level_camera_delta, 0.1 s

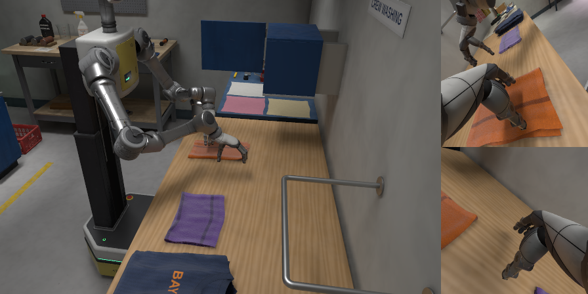R 58 849 1336, 6 100 3, 100 -6 -4, 98, tips 9 -6 134, 25 108 135, 7 108 135, -12 109 131. L -68 882 1591, -3 100 -3, -14 2 99, 94, tips 10 2 135, 25 -107 136, 7 -109 136, -11 -109 131. Base. Camera 1749, 0 51 86, 100 -1 0

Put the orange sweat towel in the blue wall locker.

R496502512502500500499t500500500i500500500m500500500r500500500 L509494509500481502501t499499500i500499499m500500500r500500500 B500500500
